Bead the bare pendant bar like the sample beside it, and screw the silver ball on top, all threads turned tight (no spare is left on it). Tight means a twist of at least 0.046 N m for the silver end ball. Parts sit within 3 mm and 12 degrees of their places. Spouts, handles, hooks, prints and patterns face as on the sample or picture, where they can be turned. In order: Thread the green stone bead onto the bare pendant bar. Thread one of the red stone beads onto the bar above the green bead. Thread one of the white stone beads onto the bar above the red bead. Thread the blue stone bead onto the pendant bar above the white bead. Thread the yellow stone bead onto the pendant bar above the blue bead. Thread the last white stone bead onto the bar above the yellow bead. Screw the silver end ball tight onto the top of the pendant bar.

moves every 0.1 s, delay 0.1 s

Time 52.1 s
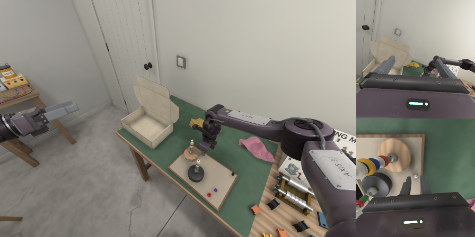C542 R536670359498600502559499581024e580570304 L416568338570507571568463437110e385602227

hold
R501500499
R501500499500500500500
hold
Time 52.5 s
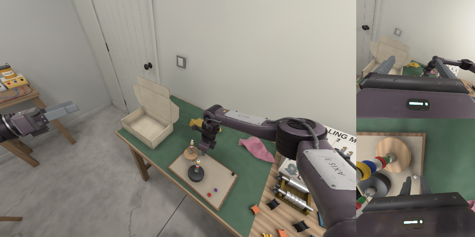C542 R536671359500600500558500581024e577570305 L416568338570507571568463437110e385602227

hold
R501504498
R501509498
R501511498
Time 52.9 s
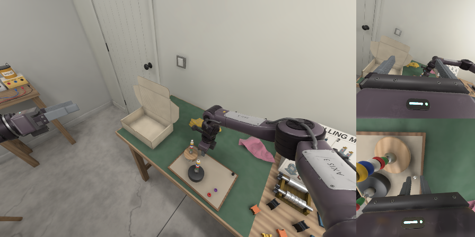C542 R537672359500600500558500581024e577571305 L416568338570507571568463437110e385602227

R501509498500500500487
R501506499
R501504499
hold
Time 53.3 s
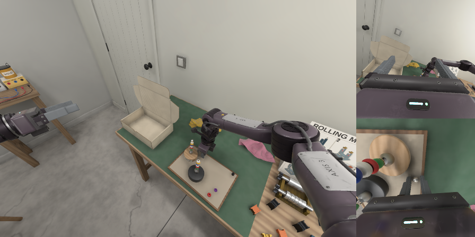C542 R536676359500600500558500581016e575573305 L416568338570507571568463437110e385602227

hold
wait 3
R501494498
R501485497500498500500
R499474495500491500500
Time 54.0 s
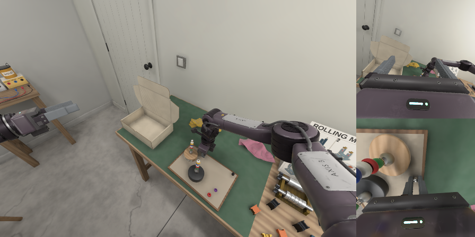C542 R537676359500600500558500581013e575573305 L416568339570507571568463437110e385602227

R496466490500481500500
R492461482500467500500
R489458475500456500500
R487457473500452500500e508461500
